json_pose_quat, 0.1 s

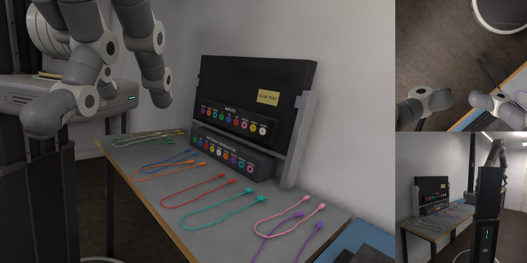R 353 -369 347, 0 0 -100, 0 100 0, 18, tips 0 -22 158, 30 125 157, 0 19 160, -30 125 157. Base. Camera 462 -448 391, -18 94 -28, 97 22 11
{"arm": {"position": [0.353, -0.369, 0.347], "rotation": [0.001, 0.000, -1.000, 0.000], "gripper": 0.018, "thumb": [0.000, -0.022, 0.158], "index": [0.030, 0.125, 0.157], "middle": [0.000, 0.019, 0.160], "ring": [-0.030, 0.125, 0.157]}, "base": [0.000, 0.000, 0.000]}

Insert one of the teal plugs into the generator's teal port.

{"arm": {"rotation": [0.000, 0.000, -1.000, 0.000], "gripper": 0.017, "thumb": [0.000, -0.022, 0.157], "middle": [0.000, 0.020, 0.160]}, "base": [0.000, 0.000, 0.126]}
